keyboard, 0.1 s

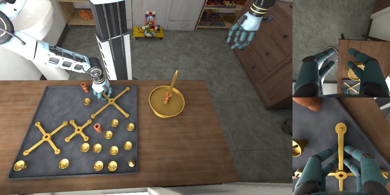R -209 664 420, 0 100 0, 67 1 74, 12, tips 19 -14 131, 19 15 131, -19 13 131, -19 -14 132. L 444 387 558, 0 100 0, 9 0 -100, 32, tips 19 24 131, 19 -24 131, -19 -24 131, -19 24 131. Base. Camera 686, 4 85 52, 100 -5 0

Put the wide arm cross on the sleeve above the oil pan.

R> x12 thumb 0 17 -8 index 0 -22 -14 middle 0 -24 -15 ring 0 25 -14
